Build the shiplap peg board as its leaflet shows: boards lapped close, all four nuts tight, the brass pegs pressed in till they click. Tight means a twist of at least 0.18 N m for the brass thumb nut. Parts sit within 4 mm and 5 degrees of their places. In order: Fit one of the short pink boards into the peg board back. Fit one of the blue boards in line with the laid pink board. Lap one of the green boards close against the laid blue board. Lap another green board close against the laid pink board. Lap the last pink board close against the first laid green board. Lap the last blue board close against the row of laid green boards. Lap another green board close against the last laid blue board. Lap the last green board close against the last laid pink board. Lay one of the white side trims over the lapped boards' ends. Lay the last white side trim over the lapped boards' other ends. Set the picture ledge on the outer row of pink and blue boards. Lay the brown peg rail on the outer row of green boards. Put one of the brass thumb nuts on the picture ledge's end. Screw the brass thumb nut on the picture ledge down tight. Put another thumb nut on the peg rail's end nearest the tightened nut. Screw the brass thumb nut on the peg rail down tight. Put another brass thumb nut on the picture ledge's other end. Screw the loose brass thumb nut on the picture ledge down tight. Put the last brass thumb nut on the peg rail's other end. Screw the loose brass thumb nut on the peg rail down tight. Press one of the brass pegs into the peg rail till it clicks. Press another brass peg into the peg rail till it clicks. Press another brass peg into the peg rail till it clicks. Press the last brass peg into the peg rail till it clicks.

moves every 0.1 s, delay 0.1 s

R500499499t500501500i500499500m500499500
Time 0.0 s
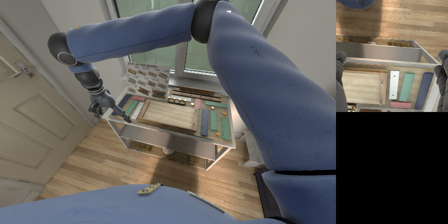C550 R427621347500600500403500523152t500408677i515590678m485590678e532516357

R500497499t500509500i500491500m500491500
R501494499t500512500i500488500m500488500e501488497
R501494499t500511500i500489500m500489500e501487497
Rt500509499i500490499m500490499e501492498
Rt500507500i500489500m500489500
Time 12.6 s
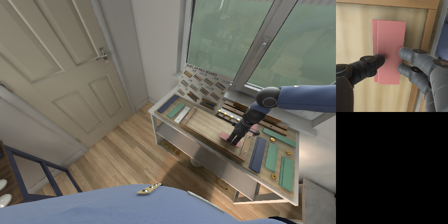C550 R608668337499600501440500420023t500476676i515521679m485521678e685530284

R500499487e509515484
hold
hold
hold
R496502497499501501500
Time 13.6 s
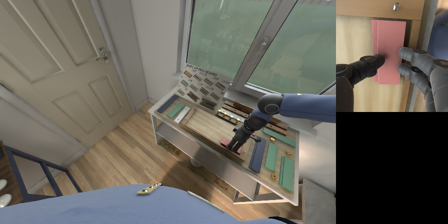C550 R607672330498600499439498421023t500476676i515521679m485521678e689539278

Rt500506498i500495498m500497499
R499499500t500500499i500501499m500502500
Rt500495500i500506499m500506500
Ri500507499m500507500
Rt500495501
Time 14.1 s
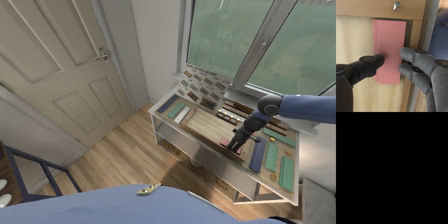C550 R607673330498600499439498420027t500474676i515523678m485524678e689540278

Ri500503500m500502500
Rt500499500
R499499500499500500500
R502500503495500503500
R505501505490499506500
R503500503489499507500
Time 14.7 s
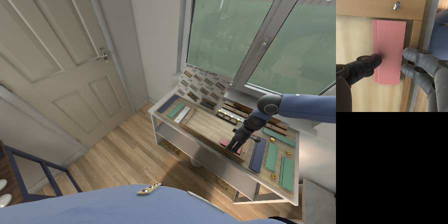C550 R607673331497600496440495421035t500471677i515528678m485528678e689540278

R498498498491500506500
R495497493495500504500
R494497492
R495498493e501498498
R496499495
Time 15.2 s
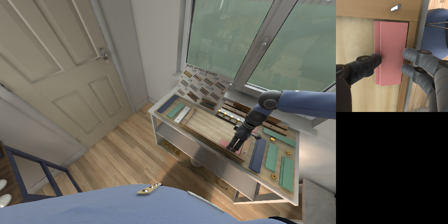C550 R607673329488598484441480422035t500470677i515528678m485528678e688541278

Rt500502500
Rt500504499
hold
Rt500505499
R498499499500500500500t500506499
R500496501501500499500
R503492504503499498500t500502499i500498500m500498500
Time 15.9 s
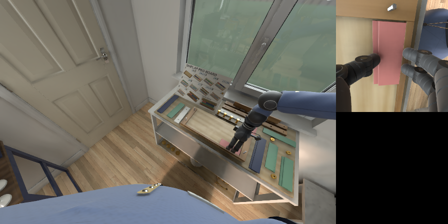C550 R606673329488598484441481421037t500469677i515528678m485528678e688540279

R509491505503494498500t500502500i500497500
R515494505502488498500t500504499i500495499m500495499
R523497506502479498500t500501500i500499500m500499500
R530498508503473498500t500502500i500498500m500498500
R533498508503470499500t500498501i500501501m500501501e503494490
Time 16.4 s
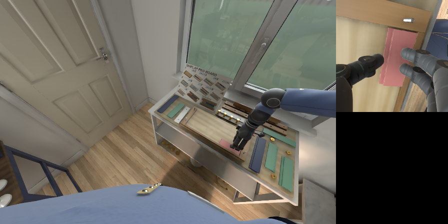C550 R613671332494599487456486412027t500475676i515524677m485524677e689538277

R534498506503469499500e505493486
R533498501504468499500e506495481
R532498497504468499500i500501500e509500474
R531498492504469499500e510502469
R530499488503469499500e511506465
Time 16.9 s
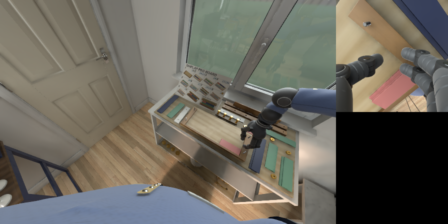C550 R631671334500600491510491401030t500473677i515525678m485525678e692535268

R529499483503469500500e513517454
R528499479503469501500
R528499476503470501500
R526498477503471501500
R520498481502476501500
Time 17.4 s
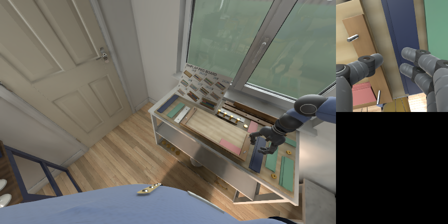C550 R647670325501600498562497422030t500473677i515526678m485525678e698540244

R514498487501483500500
R507499494501491500500
hold
R499499499
hold
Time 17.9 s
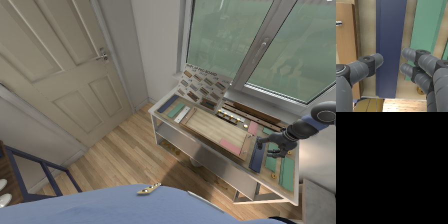C550 R654670320500600500581500441030t500473677i515526678m485525678e699543231

R499499499
R498505499499501500500
R497512499e500508506
R497514499499501500500
R499513499
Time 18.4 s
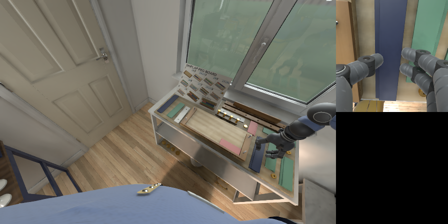C550 R653674320500600499580499440030t500473677i515526678m485525678e699545233

R499510499
R499508499t500504500i500495500m500496500
R499504499t500505500m500495500
R499502499i500495500m500495500
Rt500505500i500494500m500494500
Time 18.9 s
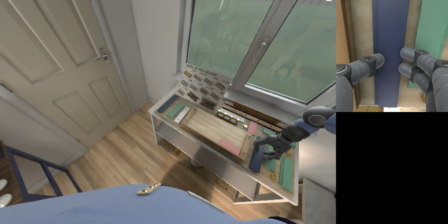C550 R653678320500600499580500440025t500476676i515523679m485523678e699547235

Rt500505500i500494499
Rt500501500i500493499m500493499
Rt500500499i500492499m500492499
hold
R499501499m500493499
R498500500t500501500i500499499m500493499
R498499500t500501500i500498499m500498499
R498497500t500505498i500495498m500495498
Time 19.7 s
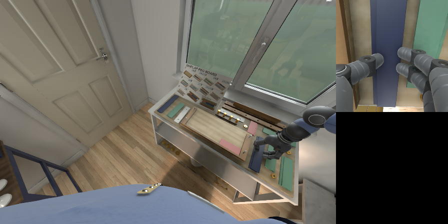C550 R654678320500600499580499440023t500474677i515519678m485519679e699546235

R498494500t500509497i500493498m500493497
Rt500512496i500491497m500491497
hold
hold
R499498499
R499496499
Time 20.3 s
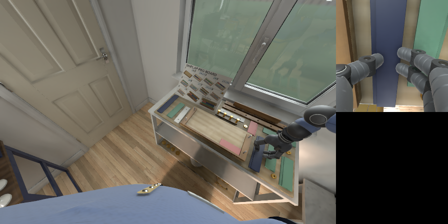C550 R653677320500600499580499440022t500474677i515518678m485518679e699546234

R499487499
R498476500
R493462502500503500500
R484455506500508500500e499488503
R467464515500517500500e497484526
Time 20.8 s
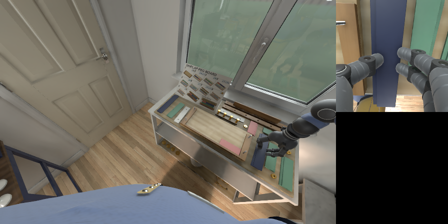C550 R652665320500600500578500437022t500474677i515518678m485518679e699545231

R451480523499525500500
R441493527499529500500
R440497528500530500500e486491566
R440498526500530500500e485492563
R440497526500531501500e480495564
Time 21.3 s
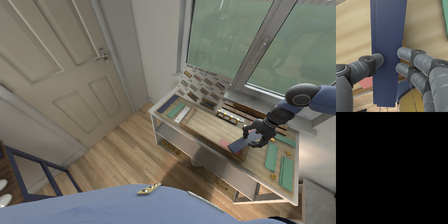C550 R626658333501600499540499409022t500474677i515518678m485518679e695538256

R440498526500531501500e477497563
R440498527500531501500e474497562
R440499527500531500500e470501562
R440498527501531500500e469502558
R440499526501531500500e464504557
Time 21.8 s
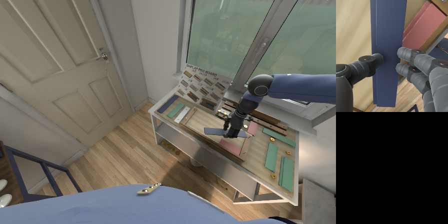C550 R595658347501600499485499401022t500474677i515518678m485518679e681535292

R442499526501530501500e464504551
R449508523500526501500e467510544
R459516518500521501500e470515536
R475521510500513500500e481519523
R489521504501506500500e495519508
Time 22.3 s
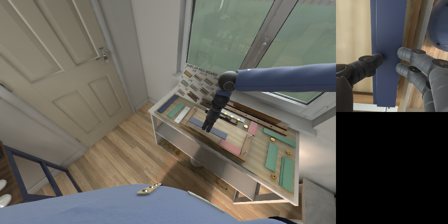C550 R569663359501600499442499418022t500474677i515518678m485518679e662538319

R498513500e502513499
Re503506497
R499498499
hold
R498499500
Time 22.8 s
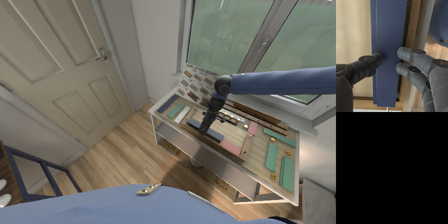C550 R568668359500600500440500420022t500474677i515518678m485518679e660543322

R496501501501500501500
R494504502502500502500
R495505501502500502500
R498505499502500502500
R501504497
